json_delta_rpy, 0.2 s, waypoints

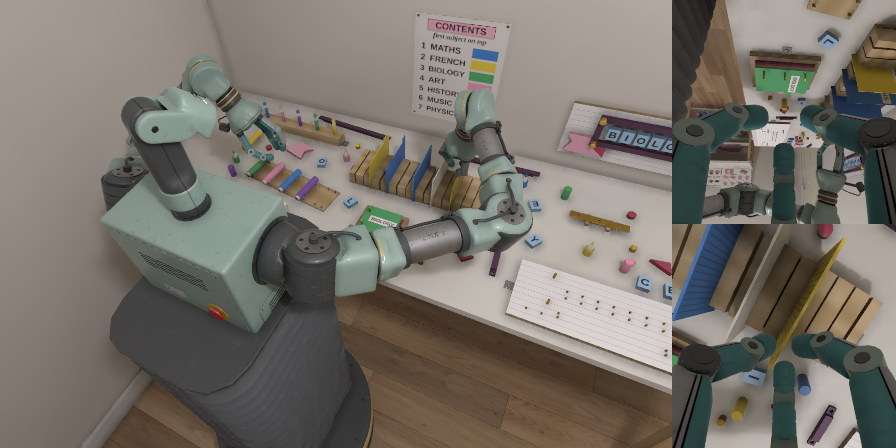R 601 -312 164, 23 12 -96, 0 -99 -13, 15, tips 0 -16 146, 13 8 146, -13 8 146. L 381 107 272, 6 -57 -82, 82 50 -29, 29, tips 0 23 147, 19 -11 147, -20 -11 147. Base. Camera -271 -497 996, 52 37 -77, 46 -88 -10

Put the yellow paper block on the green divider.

{"right": {"position": {"x": 31.0, "y": -6.0, "z": -24.0}, "rotation": {"roll": -7.3, "pitch": -0.4, "yaw": 0.1}, "thumb": {"thumb_x": 0.0, "thumb_y": -0.1, "thumb_z": 0.0}, "index": {"index_x": -0.1, "index_y": -0.2, "index_z": 0.0}, "middle": {"middle_x": -0.1, "middle_y": 0.0, "middle_z": 0.0}}, "left": {"position": {"x": -0.1, "y": 0.4, "z": 0.0}, "rotation": {"roll": -0.1, "pitch": 0.0, "yaw": 0.0}, "thumb": {"thumb_x": 0.0, "thumb_y": -0.1, "thumb_z": 0.0}, "index": {"index_x": 0.4, "index_y": -0.1, "index_z": 0.1}, "middle": {"middle_x": -0.4, "middle_y": -0.1, "middle_z": 0.1}}, "base": {"forward": 0.1, "left": -0.2, "turn_left": 0.0}}
